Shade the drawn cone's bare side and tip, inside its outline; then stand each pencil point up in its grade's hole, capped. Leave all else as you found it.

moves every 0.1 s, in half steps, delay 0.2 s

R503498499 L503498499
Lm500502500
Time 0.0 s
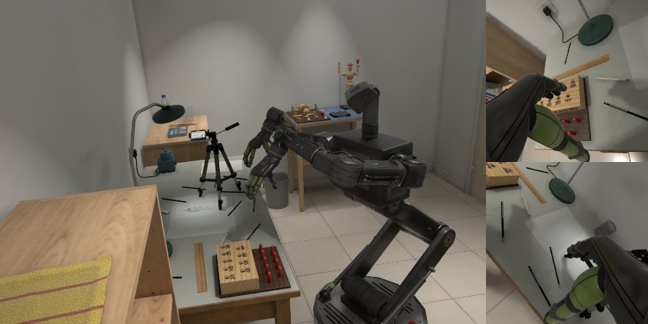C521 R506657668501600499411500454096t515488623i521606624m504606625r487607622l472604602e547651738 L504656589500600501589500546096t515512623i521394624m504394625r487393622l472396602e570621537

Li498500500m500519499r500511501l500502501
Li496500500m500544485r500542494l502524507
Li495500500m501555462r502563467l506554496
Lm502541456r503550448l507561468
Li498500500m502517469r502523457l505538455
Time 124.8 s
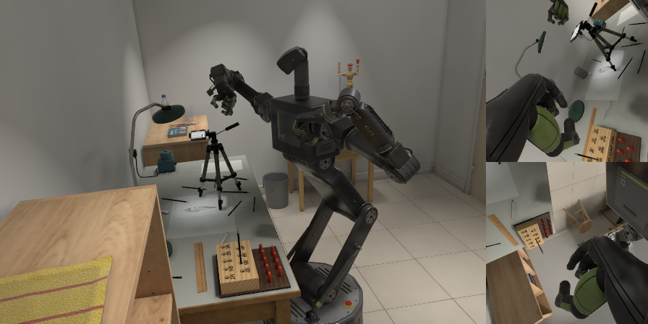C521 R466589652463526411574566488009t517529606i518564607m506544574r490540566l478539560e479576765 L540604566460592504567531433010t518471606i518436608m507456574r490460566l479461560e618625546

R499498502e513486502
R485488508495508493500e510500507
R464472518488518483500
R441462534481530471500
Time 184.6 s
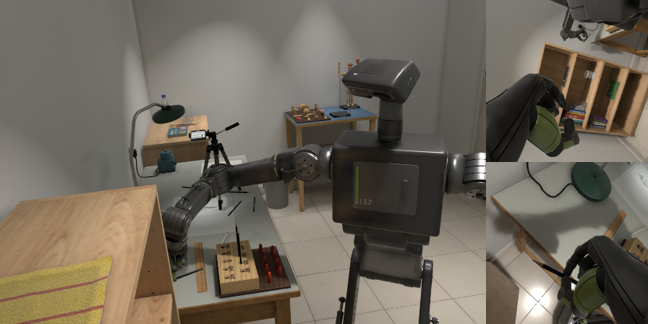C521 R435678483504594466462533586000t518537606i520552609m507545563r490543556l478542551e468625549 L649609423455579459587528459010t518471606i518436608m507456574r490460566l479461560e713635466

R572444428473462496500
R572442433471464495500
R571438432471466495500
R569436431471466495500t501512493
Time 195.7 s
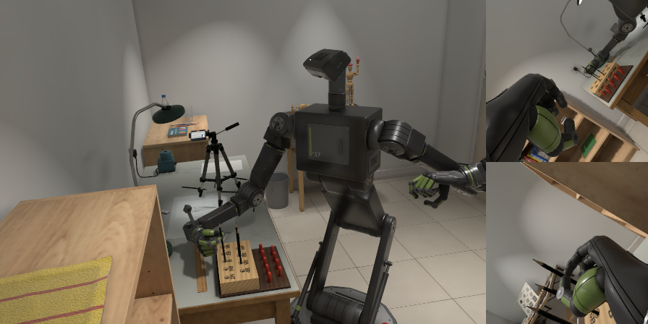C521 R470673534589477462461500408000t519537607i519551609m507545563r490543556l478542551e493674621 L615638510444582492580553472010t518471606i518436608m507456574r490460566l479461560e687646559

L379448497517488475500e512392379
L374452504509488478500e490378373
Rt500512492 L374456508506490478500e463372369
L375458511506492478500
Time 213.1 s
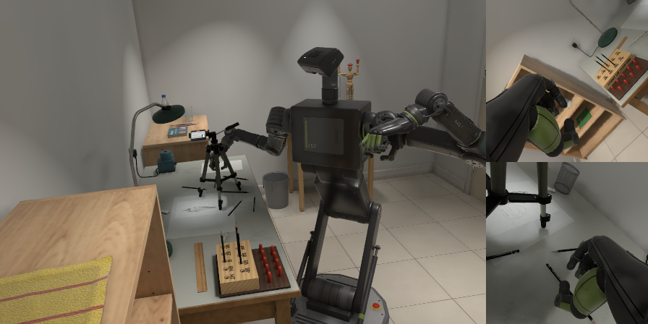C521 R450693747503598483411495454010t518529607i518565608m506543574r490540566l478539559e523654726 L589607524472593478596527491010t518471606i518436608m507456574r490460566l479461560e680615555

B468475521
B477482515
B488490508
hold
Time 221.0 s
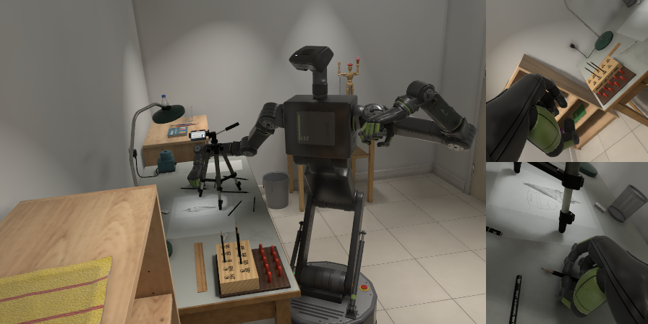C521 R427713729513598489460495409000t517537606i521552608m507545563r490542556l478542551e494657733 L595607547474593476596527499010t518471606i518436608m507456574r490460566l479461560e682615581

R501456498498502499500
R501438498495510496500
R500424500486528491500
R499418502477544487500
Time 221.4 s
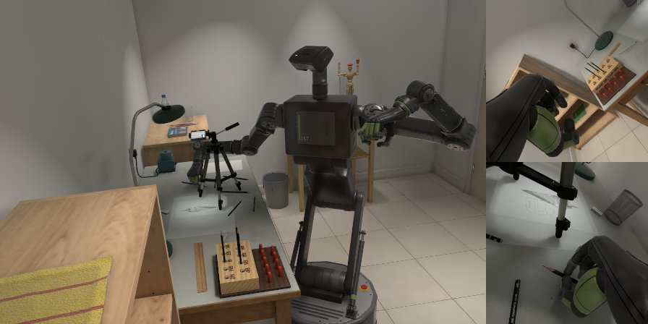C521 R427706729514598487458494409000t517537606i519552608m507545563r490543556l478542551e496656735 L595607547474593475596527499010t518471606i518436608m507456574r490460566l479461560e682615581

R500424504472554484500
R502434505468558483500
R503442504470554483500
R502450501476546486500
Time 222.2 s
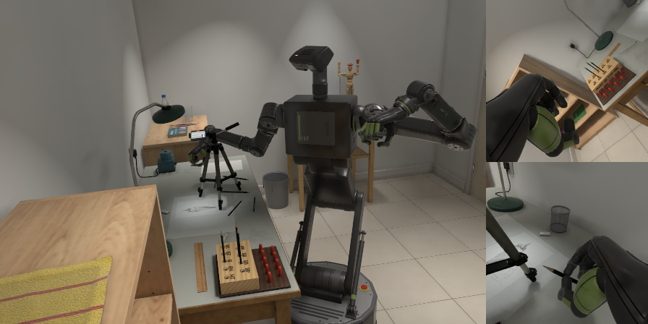C521 R427680729509585448411483458000t517537606i519552608m507545563r490543556l478542551e507660735 L595607547474593475596527499010t518471606i518436608m507456574r490460566l479461560e682615581

hold
hold
B501501499
B504505493
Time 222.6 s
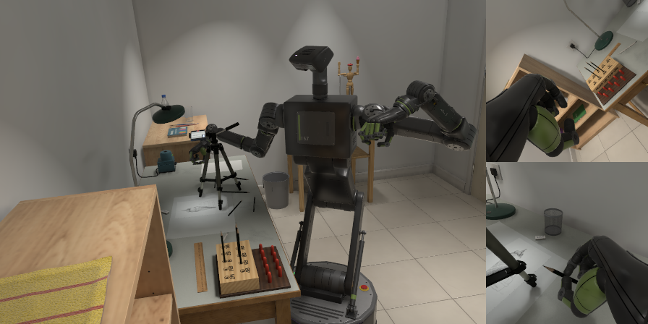C521 R427678729507583445408484464000t517537606i519552608m507545563r490543556l478542551e508660735 L595607547474593475596527499010t518471606i518436608m507456574r490460566l479461560e682615581

R499498497500500500500 B511512482
B519521469
Rt502511495 B526529458
B533536449
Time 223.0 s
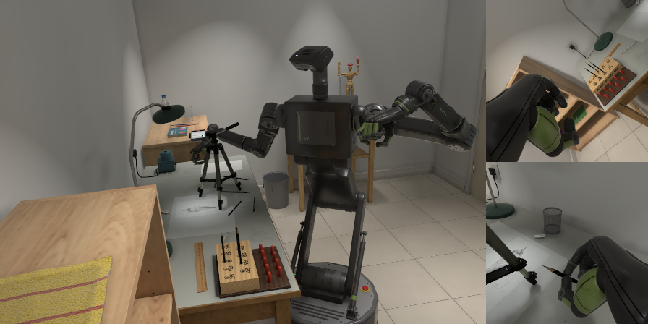C521 R431679732505583444407484468000t517537606i519552608m507545563r490543556l478542551e514660732 L592606544473593476596526495010t518471606i518436608m507456574r490460566l479461560e680615570

B538541441
B542544434
B544546431
B546547429
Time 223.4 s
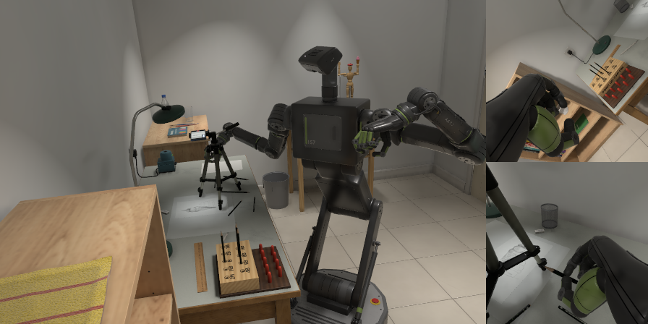C521 R452678732496583445403484483000t517537606i519552608m507545563r490543556l478542551e535660720 L580607520469593481594527479010t518471606i518436608m507456574r490460566l479461560e670615530

B546547429
B543545432
B540542438
B536537444
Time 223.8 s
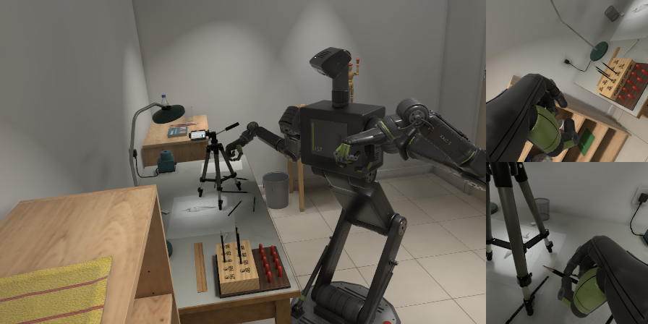C521 R478678730484583447401484504000t517537606i519552608m507545563r490543556l478542551e556660700 L558607495466593488587527460010t518471606i518436608m507456574r490460566l479461560e648615487

B530532453
B523525463
B516518474
B508509486
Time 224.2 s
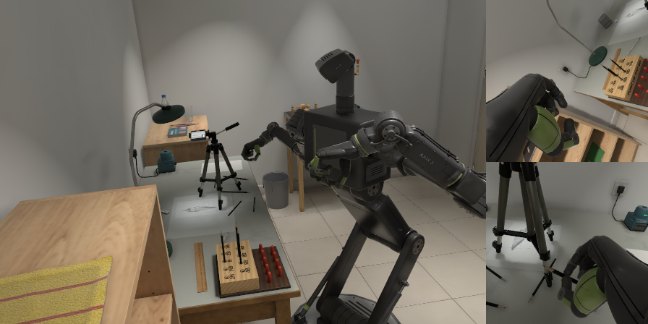C521 R497678724476583450403484520000t517537606i519552608m507545563r490543556l478542551e568660684 L538607480465593494580527446010t518471606i518436608m507456574r490460566l479461560e627615459

hold
hold
hold
hold
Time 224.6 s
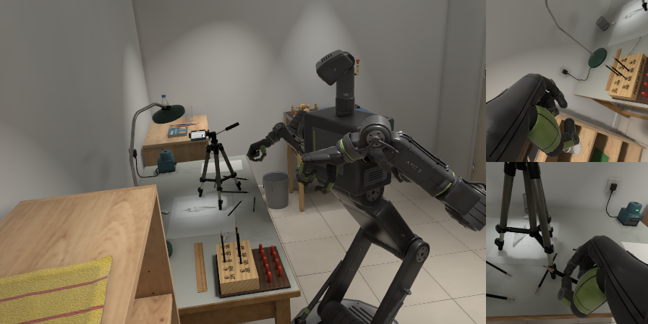C521 R501678723474583451404484524000t517537606i519552608m507545563r490543556l478542551e570660682 L533607477465593495578527443010t518471606i518436608m507456574r490460566l479461560e624615455

hold
hold
hold
hold
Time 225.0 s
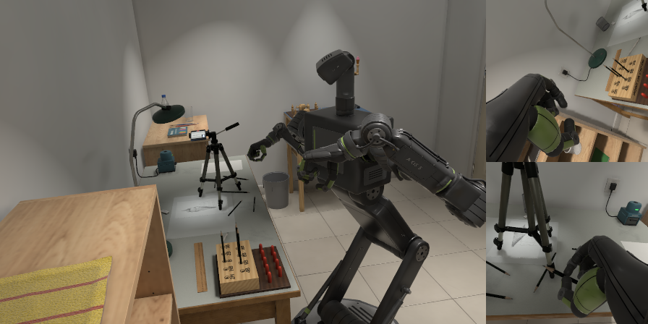C521 R501678724474583451404484524000t517537606i519552608m507545563r490543556l478542551e570660681 L533607478465593495578527443010t518471606i518436608m507456574r490460566l479461560e624615455

hold
hold
R493490468498498499500i503488491
R486482433495494497500
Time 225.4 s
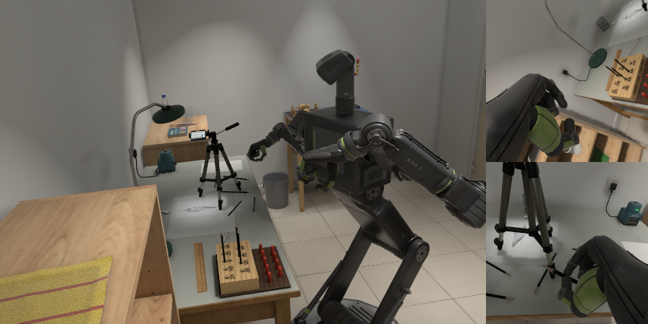C521 R501678724474583451404484524000t517537606i519552608m507545563r490543556l478542551e570660681 L533607478464593495578527443010t518471606i518436608m507456574r490460566l479461560e624615455

R480476408493490497500
R478472394491490496500
R477470387489490495500
R476468384489488495500
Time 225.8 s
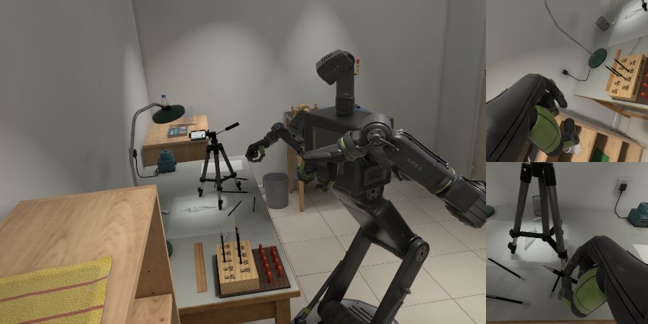C521 R498674708478582446403487519000t517537606i519552608m507545563r490543556l478542551e573665676 L533607478465593495578527443010t518471606i518436608m507456574r490460566l479461560e624615455

R475468386490488493500
R472468387490488493500
R472468387489488495500
R472468387489488495500e477516489
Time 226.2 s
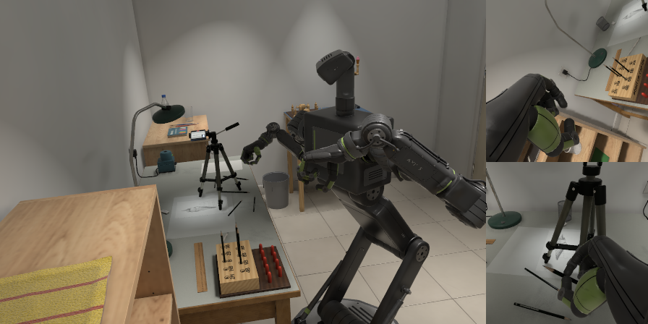C521 R493668686485578440401491513000t517537606i519552608m507545563r490543556l478542551e573668672 L533607478464593495578527443010t518471606i518436608m507456574r490460566l479461560e624615455

R471468389492488494500e467514495
R470468388492486494500
R469468390490486493500
R469466390490486493500
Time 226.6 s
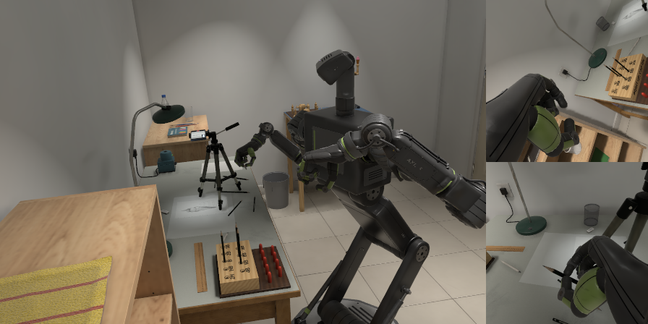C521 R487661661494574433400496505000t517537606i519552608m507545563r490543556l478542551e568670670 L533607478464593495578527443010t518471606i518436608m507456574r490460566l479461560e624615455

R466464390492486494500
R464464390493486492500
R462464391493486492500e405490512
R458462393493486492500e394484509
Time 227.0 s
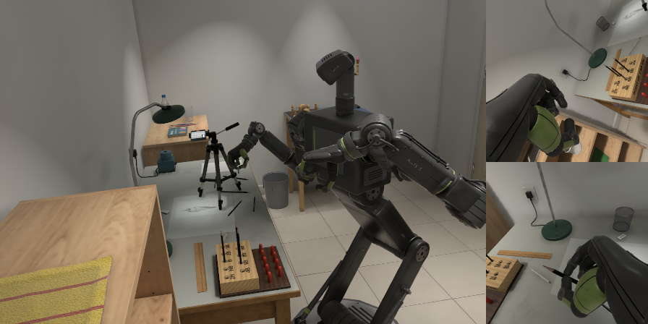C521 R479652633507569428400501492000t517537606i519552608m507545563r490543556l478542551e552670674 L533607478465593495578527443010t518471606i518436608m507456574r490460566l479461560e624615455

R455460396495486491500e385472509
R449460398495484491500e378462504
R442462403495486493500e382456492
R440472404491492496500
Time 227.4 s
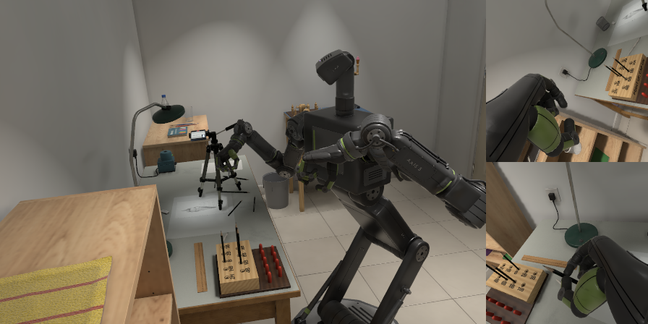C521 R471644609520565427402507480000t517537606i519552608m507545563r490543556l478542551e527664676 L533607478465593495578527443010t518471606i518436608m507456574r490460566l479461560e624615455

R459504400480508504500
R487536398470526512500
R513552404459538516500
R528556414450540516500
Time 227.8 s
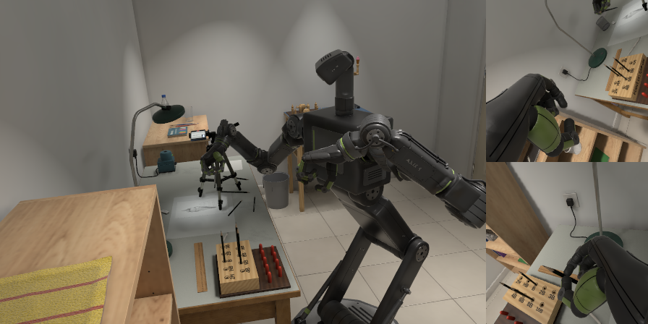C521 R460641587521557420403505478000t517537606i519552608m507545563r490543556l478542551e518667667 L532607478465593495578526443010t518471606i518436608m507456574r490460566l479461560e624615455

R534552425444536511500
R529548434442532505500e660544413
R523546438441526503500t502510496i503487490e618514448
R518546435440520500500e577504459
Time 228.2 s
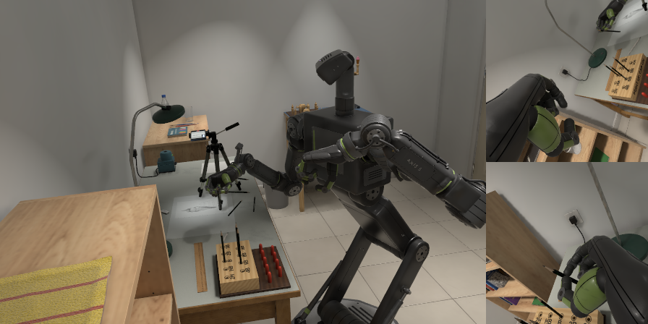C521 R465651568493523403400494506000t517537606i519552608m507545563r490543556l478542551e550683646 L533607477465593495578527443010t518471606i518436608m507456574r490460566l479461560e624615455

R507548435449514500500
R497548437462510500500
R490538446478506500500
R490528462489502499500
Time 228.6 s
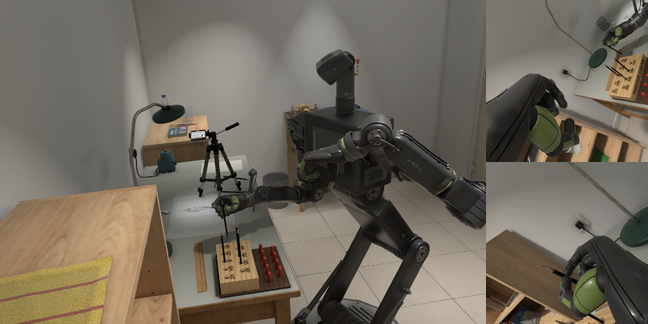C521 R467659553480485403402498521000t518537606i519552608m507545563r490543556l478542551e559684638 L533607477465593495578527443010t518471606i518436608m507456574r490460566l479461560e624615455

R493514481
hold
hold
hold
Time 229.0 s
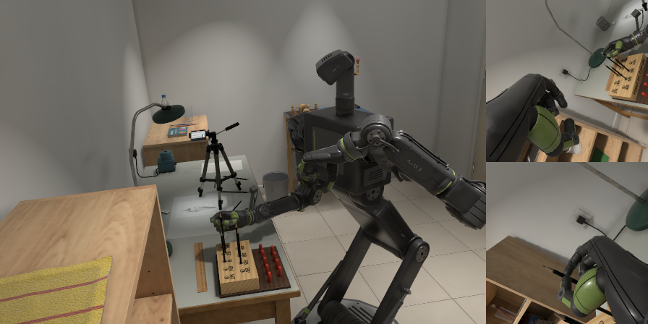C521 R466664546478477405402500522000t518537606i519552608m507545563r490543556l478542551e556685635 L533607477465593495578527443010t518471606i518436608m507456574r490460566l479461560e624615455

hold
hold
R499498506
hold
hold
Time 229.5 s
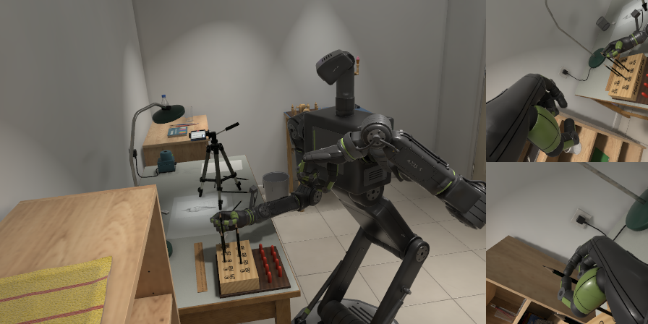C521 R466664546478477405402500522000t518537606i519552608m507545563r490543556l478542551e556685635 L533607477465593495578527443010t518471606i518436608m507456574r490460566l479461560e624615455

hold
R499500502
R496502500
R493502501
R493502501
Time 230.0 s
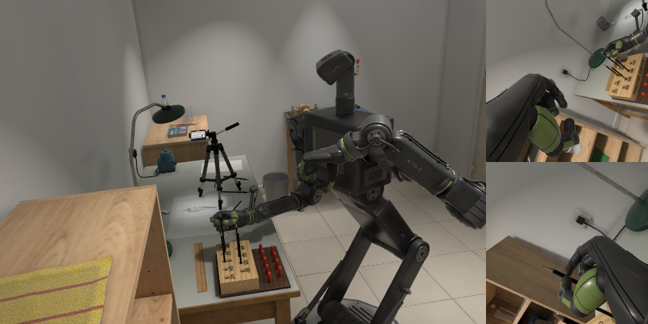C521 R465664546478477405402500522000t518537606i519552608m507545563r490543556l478542551e555685635 L533607477465593495578527443010t518471606i518436608m507456574r490460566l479461560e624615455

R495504502
R496506503
R499508502
R499510502
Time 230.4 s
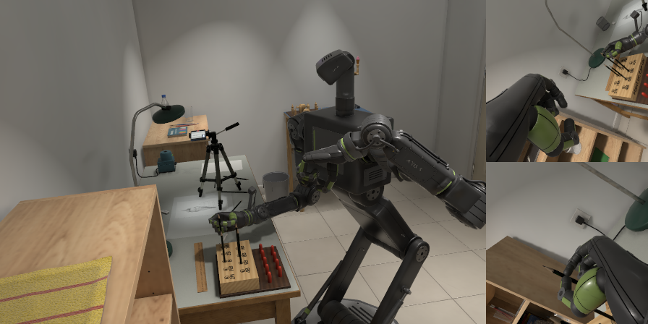C521 R464666546479477405402500522000t518537606i519552608m507545563r490543556l478542551e554685636 L533607477465593495578527443010t518471606i518436608m507456574r490460566l479461560e624615455

R499510502
R501510503
R501510503
R499510502
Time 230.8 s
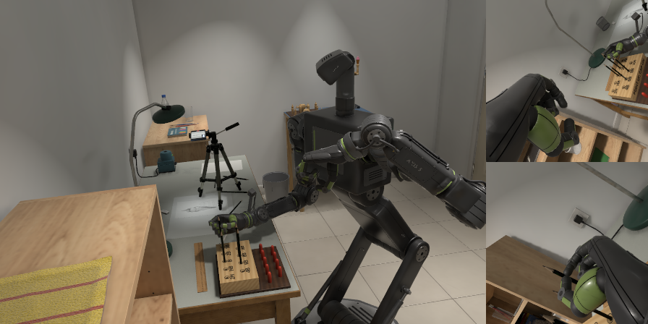C521 R464668546478477405402500522000t518537606i519552608m507545563r490543556l478542551e553685637 L533607477465593495578527443010t518471606i518436608m507456574r490460566l479461560e624615455

R499510502
R498510504500502500500
R498510504
R501510503
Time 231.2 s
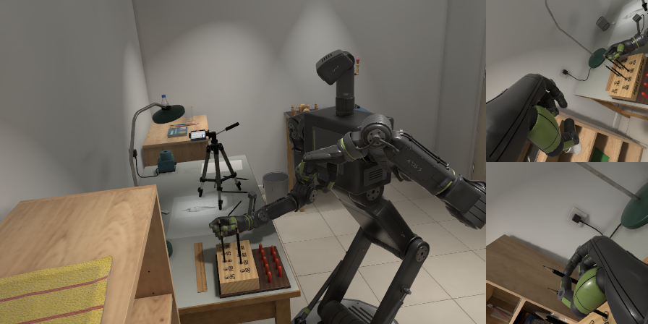C521 R464670546478477405403500523000t518537606i519552608m507545563r490543556l478542551e552685638 L533607477465593495578527443010t518471606i518436608m507456574r490460566l479461560e624615455

R501508503
R499508502
R499510502
R499510502
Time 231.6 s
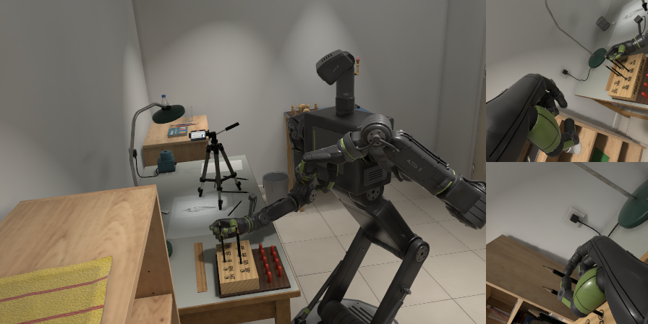C521 R464673546478477405403500523000t518537606i519552608m507545563r490543556l478542551e551685639 L533607477465593495578527443010t518471606i518436608m507456574r490460566l479461560e624615455

R499508502
R499508502
R501510503
R501498503
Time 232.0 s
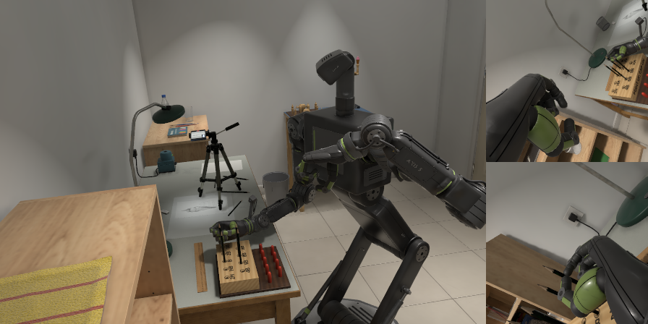C521 R464675546478477405403500523000t518537606i519552608m507545563r490543556l478542551e550684639 L533607477465593495578527443010t518471606i518436608m507456574r490460566l479461560e624615455

hold
hold
hold
hold
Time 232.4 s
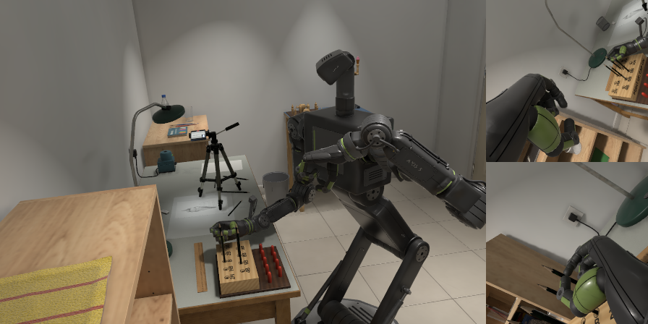C521 R464675546478477405403500523000t519537607i519552608m507545563r490543556l478542551e550684640 L533607477465593495578527443010t518471606i518436608m507456574r490460566l479461560e624615455

hold
Rt500507497i502491493
Rt500502499i501497498
Rt500499500i500501500
Rt500496500i499503500
Rt500494500i499507500m500500501
Rt499491501i498512500m500499505r500498504l500500503
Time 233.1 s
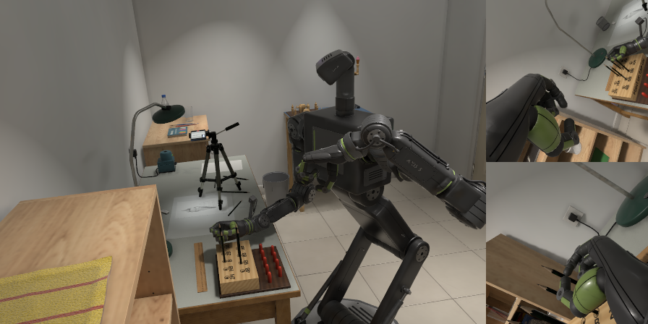C521 R464675546478477405403500523000t519536607i519552608m507545563r490543556l478542551e550684640 L533607477465593495578527443010t518471606i518436608m507456574r490460566l479461560e624615455

Rt499496500m500499507r500499504l501498505
Rm500499507r500497504l501497504
R501496507i500501499m500500506r500499505l501498504
R508486528t500501500r500499505l500499504
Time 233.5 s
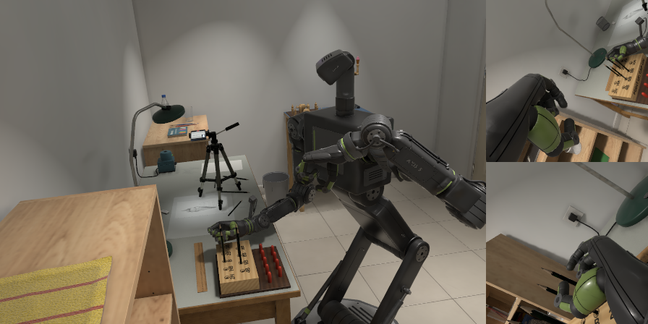C521 R464675546478477405403500523010t518529607i517564608m507543570r490541560l479540555e550684639 L533607477465593495578527443010t518471606i518436608m507456574r490460566l479461560e624615455

R516474550r500501503l500500503
R519454558m500500501r500500502
R518440551
R513446537
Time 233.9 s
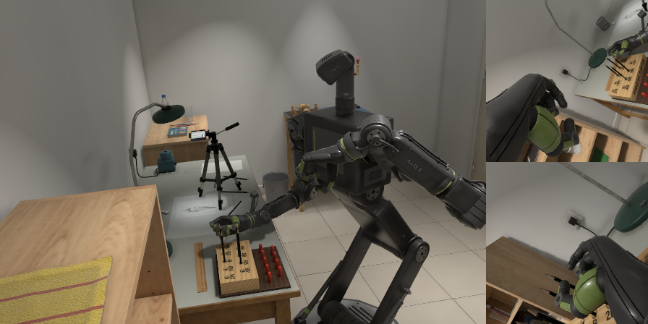C521 R467669555478478405403500523009t518530607i518564607m507544573r490540565l478539559e555683646 L533607477465593495578527443010t518471606i518436608m507456574r490460566l479461560e624615455

R508460526
R502478514
R499492506
hold
